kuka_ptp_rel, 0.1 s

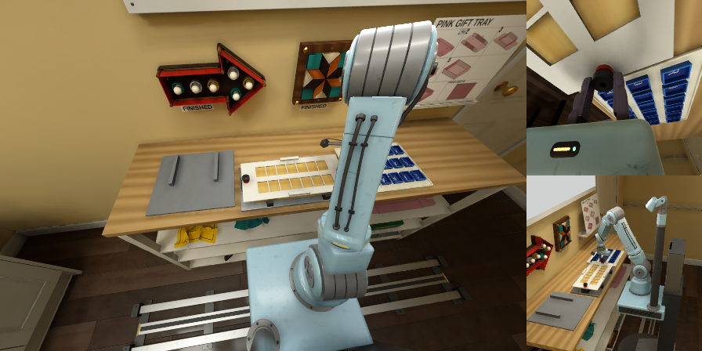R joints 4 25 -32 121 10 45 41, 423 -197 78, 1 1 -100, 97 -23 1, 29. Torso joints 495. Base. Camera 13 175 614, 59 -8 -80, -13 -99 0

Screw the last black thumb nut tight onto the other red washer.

PTP_REL {A1 -2.21, A2 0.90, A3 -3.57, A4 0.08, A5 2.41, A6 0.74, A7 9.29}
GRIP(0.1)
